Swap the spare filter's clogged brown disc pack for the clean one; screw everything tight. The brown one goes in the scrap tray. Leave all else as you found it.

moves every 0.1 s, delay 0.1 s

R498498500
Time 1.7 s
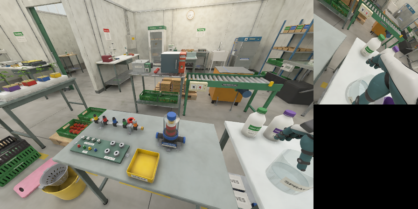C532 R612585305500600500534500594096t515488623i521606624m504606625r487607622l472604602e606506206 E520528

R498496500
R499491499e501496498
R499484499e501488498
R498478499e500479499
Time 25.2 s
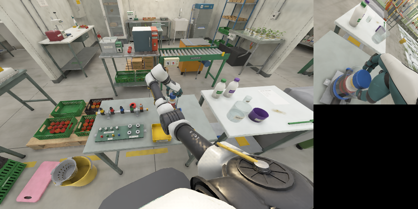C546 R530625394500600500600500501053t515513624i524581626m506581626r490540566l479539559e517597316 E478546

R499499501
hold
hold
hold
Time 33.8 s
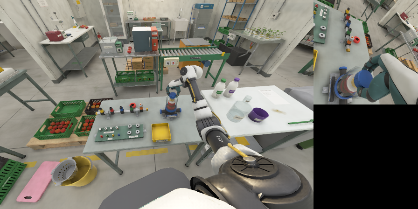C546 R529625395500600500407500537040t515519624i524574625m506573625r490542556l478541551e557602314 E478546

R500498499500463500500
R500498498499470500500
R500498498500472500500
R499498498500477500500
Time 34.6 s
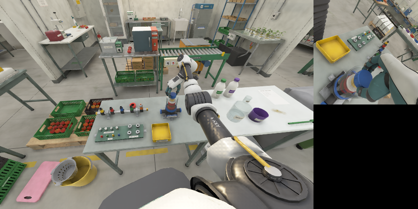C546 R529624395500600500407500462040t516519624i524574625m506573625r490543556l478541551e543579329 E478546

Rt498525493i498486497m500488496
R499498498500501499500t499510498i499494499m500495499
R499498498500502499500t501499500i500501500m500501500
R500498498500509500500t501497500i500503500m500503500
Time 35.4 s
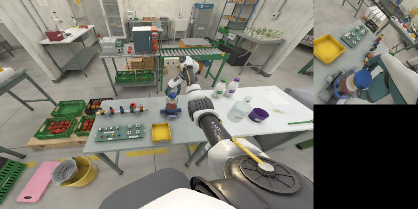C546 R529624395500600500401500484050t516514624i524579626m506578625r490542557l478541552e548589324 E478546

R499497497500545501500
R498498498500551501500t500501500r500500502l500500502
R498499498500556500500r500500502
R498498499500557500500r500500502
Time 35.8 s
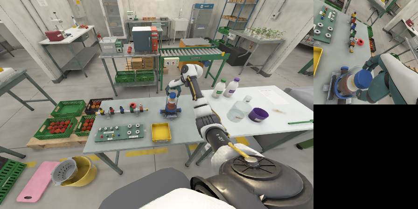C546 R529624394500600500410501545053t515513624i524581626m506581625r490541562l478540556e558604312 E478546

R498498499500558500500r500500502l501500502
R499498499500558500500r500500502
R499498499500558500500r500500502
R499498499500559499500l500500501
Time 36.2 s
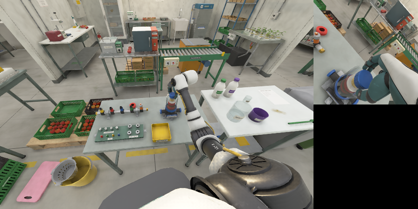C546 R529624394499600500470500595052t515513624i524581626m506581625r490541565l478540558e550615304 E478546

R499499499500560499500l500499501
R499499498499560499500
R499498498499560499500
R499498499499559499500
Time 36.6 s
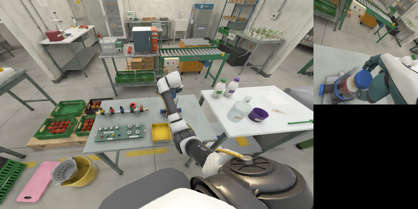C546 R529625395499600500550500586052t515513624i524581626m506581625r490540566l478539560e530615304 E478546

R498498499499558499500
R498498499499556499500
R499497498499545499500
R500496497500525499500
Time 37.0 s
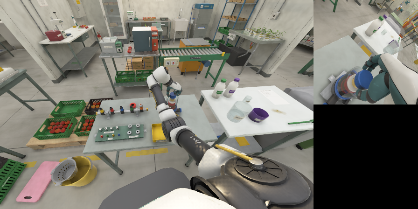C546 R529625395499600500597501523052t515513624i524581626m506581625r490540566l478539560e518602313 E478546

R500497497
hold
hold
R499498499500499500500t500505500i499495500m500495500
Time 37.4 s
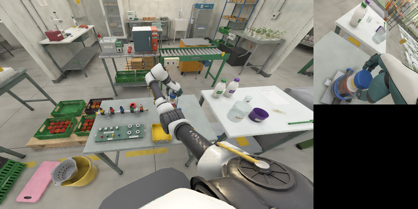C546 R529624394500600500600500501052t515513624i524581626m506581625r490540566l478539560e517596317 E478546

R499499500500498500500
R499498499500498500500t500505500i500495500m500495500
R500498498500498500500t500504500i500495500m500495500
R500498498500498500500t500499500i500498500m500499500
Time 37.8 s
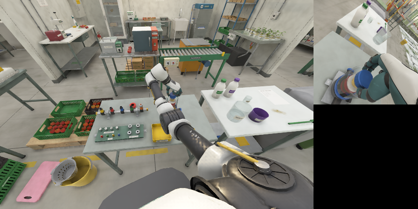C546 R529624394500600500600500503044t515517624i524576626m506576626r490540566l478539560e517597317 E478546

R500498498500497500500t500510498i499495499m500495498r500500499l501500499
R499498498500489500500t501521496i499491498m500491497r500500497l501500497
R499498499500479500500t502530492i499487497m500487496
R499498499500463500500t501528493i499487497r500500497l501500497
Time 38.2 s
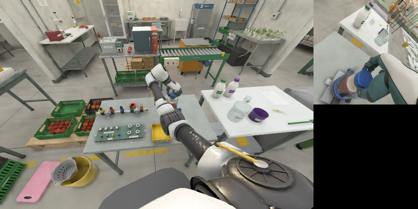C546 R529624394500600500599500510041t516518624i523574625m506574625r490540565l479539558e517599315 E478546

R500498499500450500500t501529492i499485497m500486496r500500497l501501497
R500498499501443500500
R500498499501441500500m500486496r500500497l500500498
R500498499500441500500r500500497l500500498
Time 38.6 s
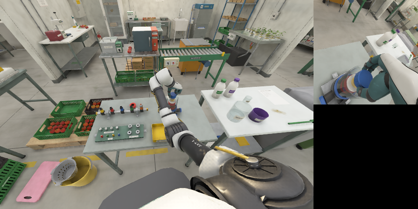C546 R529624395500600500575500567040t516519624i524574625m506574625r490540561l479540555e524611307 E478546

R499498499500441500500
R499498499500441500500
R499498499500441500500r500501498l500501499
R499498499500442500500
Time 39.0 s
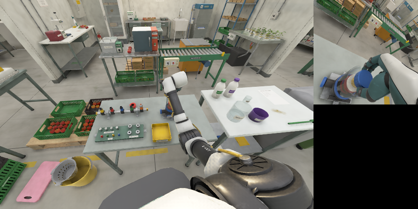C546 R529624395500600500501500600040t516519624i524574625m506574625r490540559l479540553e542616303 E478546

R499498499500442501500
R499498499499443501500r499501499l500501499
R500498499499444501500
R500498499499446501500
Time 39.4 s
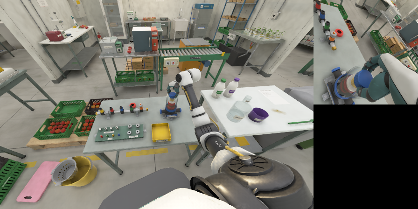C546 R529624395501600500428501569040t516519624i524574625m506574625r490541557l479541552e557609308 E478546

R500498499500448501500r500502499
R499498499500454500500
R499498499500463500500
R500498498499470500500
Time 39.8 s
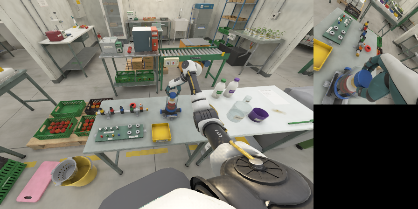C546 R529624395500600501400500505039t517519624i524574625m506574625r490543556l478541551e553595320 E478546

R500498498499473500500
R499498498499477500500t498528492
R499498498500486499500
hold
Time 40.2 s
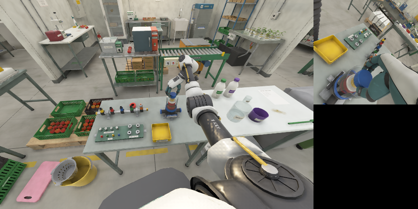C546 R529624395499600500406499467039t517519624i525574625m506574625r490543556l478541551e544581328 E478546

hold
R499498498499501500500t498524494i498487497m500488497
R499498498499503500500t499510498i499495499m500495499
R499498498500510500500t500499500i500501500m500501500
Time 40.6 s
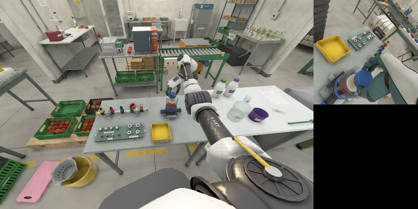C546 R529624395500600500407500463040t516519624i525574625m506574625r490543556l478541551e543579329 E478546

R499498498500519499500t501497500i500503500m500503500
R500498498500529499500t501496500i500505500m500504500
R500499498500536500500t500494500i499506500m500506500r500498503l500500502
R500499497500540500500t499496500i499504500m500503500r500499503l500499503
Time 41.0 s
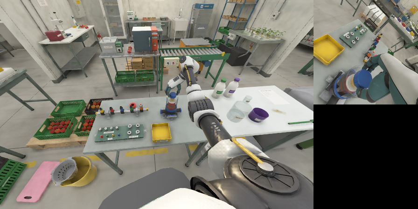C546 R529624395500600500401501486046t517516624i525577625m506577625r490543556l478541551e549590324 E478546

R499498497500546500500t499498500i499501500r500498506l501498506
R499498497500552500500t499501500
R498498498500556501500l500500503
R498498499500558501500r500500502l500500502
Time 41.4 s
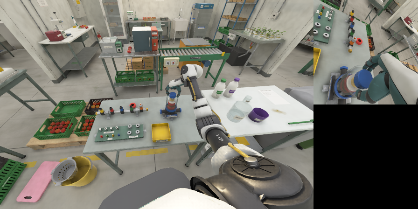C546 R529624394501600500412501548053t516512624i524581626m506580626r490541562l479539556e558604312 E478546

R498498499500558500500r500500502l500500502
R498498499500558500500r500500502
R499498499500557499500r500500502
R499499499500556499500
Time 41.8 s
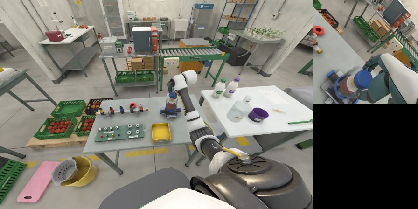C546 R529624395499600500475500597052t515513624i524581626m506580626r490541564l478539559e549615304 E478546

R499499499500557499500r500499501
R499499498499559499500
R499498498499559499500
R498498499499560499500
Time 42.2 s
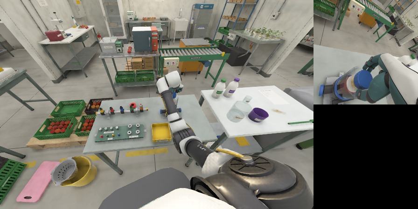C546 R529624395499600500552500586052t515513624i524581626m506580626r490540566l478539559e529615304 E478546

R498498499499557499500
R499498498499556499500
R500497498500543499500
R500496498500523499500
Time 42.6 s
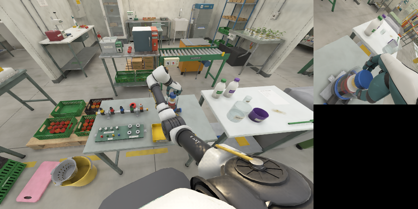C546 R529624394500600500598500521052t515513624i524581626m506580626r490540566l478539559e518601314 E478546

R499497498500507500500
R499498497
hold
Rt500505500i500495500m500495500
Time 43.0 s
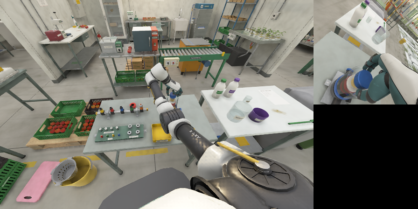C546 R529624394500600500600500501052t515513624i524581626m506580626r490540566l478539559e516596317 E478546

R499499499500499500500
R500498499500498500500i500495500m500495500
R500498499500498500500t500504500i500495500
R500498499500498500500t499499500i500495500m500499500
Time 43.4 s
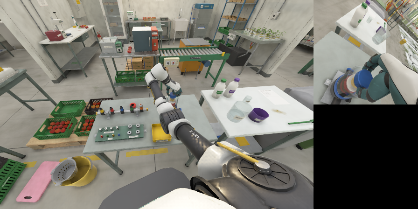C546 R529624394500600500600500502044t516517624i524576626m506576626r490540566l478539559e516596317 E478546

R499498499500498500500t500504499i500498499m500497499
R499498499500496500500t501516497i499493498m500492497r500501498l501500499
R499498498500489500500t502527494i499488497m500487496r500500497l501500497
R499498498500479500500t502529493i499486498m500486496
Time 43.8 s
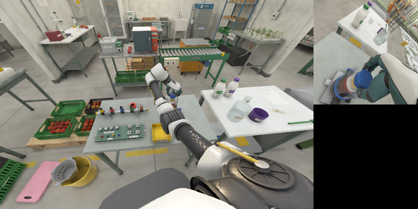C546 R529624394500600500600500506042t516517624i524575625m506575625r490540565l479539559e517597316 E478546

R499498499501463501500i499486497m500486496r500500497
R500498499501450501500i498485497m500485496r500500497l500500498
R500498499500442500500l500500498
R499498499500441499500t501528492r500500497l500501498
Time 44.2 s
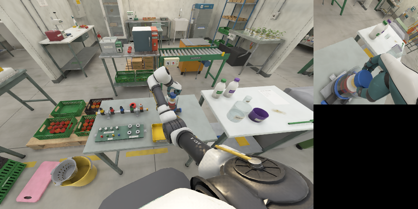C546 R529624394499600500587501550040t516519624i524574625m506574625r490540561l479540556e521608309 E478546

R499498499500441500500
R499498498500442500500t500529492i499486497r500501497l500501498
R499498498501443500500
R499498498500443500500
